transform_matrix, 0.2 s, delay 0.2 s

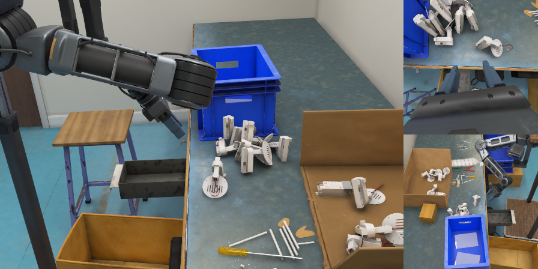R 593 319 249, 54 12 -83, 33 -94 7, 54. Camera 867 -854 881, -15 87 -48, 99 14 -5
matrix: 0.775 0.330 0.539 0.593 0.315 -0.941 0.122 0.319 0.548 0.075 -0.833 0.249; gripper: 0.054

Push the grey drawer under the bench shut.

matrix: 0.782 0.441 0.440 0.470 0.418 -0.895 0.155 0.329 0.462 0.062 -0.885 0.224
